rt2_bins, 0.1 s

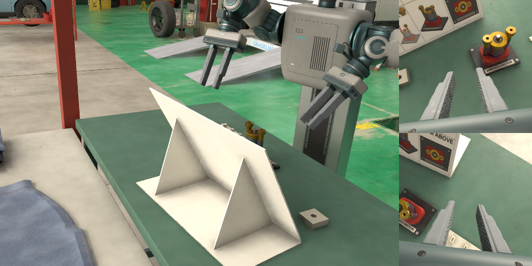R 627 -59 217, 48 5 -88, 10 -99 0, 40. L 556 254 168, 54 -35 -76, -53 -85 0, 40. Camera 1553 751 564, -68 -62 -39, -69 73 5

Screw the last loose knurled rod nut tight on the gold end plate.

0 130 122 131 130 123 149 175 128 128 128 128 128 128 176
